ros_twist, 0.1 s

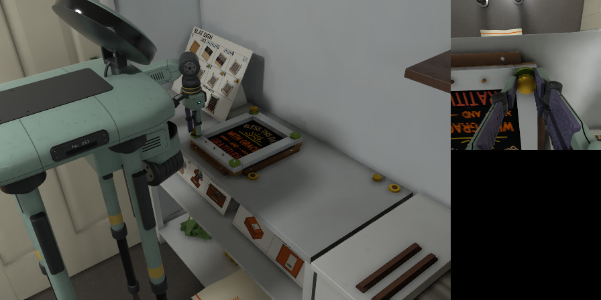R 476 204 65, 0 0 -100, 5 100 0, 25. Base. Camera -187 -972 848, 46 70 -55, 81 -58 -5

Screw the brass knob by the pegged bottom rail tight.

twist: {linear: {x: 0.000, y: 0.000, z: 0.000}, angular: {x: 0.00, y: 0.00, z: 0.00}}
gripper: {position: 0.040}
cmd_vel: {linear: {x: 0.000, y: 0.000}, angular: {z: 0.00}}
